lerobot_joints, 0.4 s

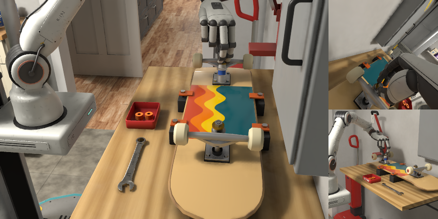R joints -36 36 71 -87 118 73, 643 195 140, 1 -27 -96, 28 -92 26, 9, tips 21 51 176, 34 80 177, 9 83 178, -15 61 80, -31 60 72. Torso joints 492. Base. Camera 647 -903 573, -16 85 -50, 99 16 -4
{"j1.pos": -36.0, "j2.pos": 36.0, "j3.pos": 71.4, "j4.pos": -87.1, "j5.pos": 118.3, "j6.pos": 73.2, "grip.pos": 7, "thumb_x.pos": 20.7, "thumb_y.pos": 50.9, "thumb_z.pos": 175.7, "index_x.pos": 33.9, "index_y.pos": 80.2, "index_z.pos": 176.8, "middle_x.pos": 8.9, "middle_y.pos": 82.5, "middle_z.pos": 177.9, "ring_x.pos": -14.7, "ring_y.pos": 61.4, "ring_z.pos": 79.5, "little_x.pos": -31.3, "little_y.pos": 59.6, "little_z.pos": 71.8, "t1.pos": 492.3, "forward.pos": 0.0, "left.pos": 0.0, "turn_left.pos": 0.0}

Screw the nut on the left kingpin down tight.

{"j1.pos": -36.0, "j2.pos": 26.7, "j3.pos": 84.6, "j4.pos": -80.3, "j5.pos": 97.5, "j6.pos": 71.4, "grip.pos": 11, "thumb_x.pos": 20.7, "thumb_y.pos": 48.7, "thumb_z.pos": 175.9, "index_x.pos": 33.9, "index_y.pos": 83.1, "index_z.pos": 176.7, "middle_x.pos": 8.8, "middle_y.pos": 86.9, "middle_z.pos": 177.9, "ring_x.pos": -15.1, "ring_y.pos": 61.8, "ring_z.pos": 79.3, "little_x.pos": -30.2, "little_y.pos": 58.8, "little_z.pos": 72.6, "t1.pos": 492.2, "forward.pos": 0.0, "left.pos": 0.0, "turn_left.pos": 0.0}
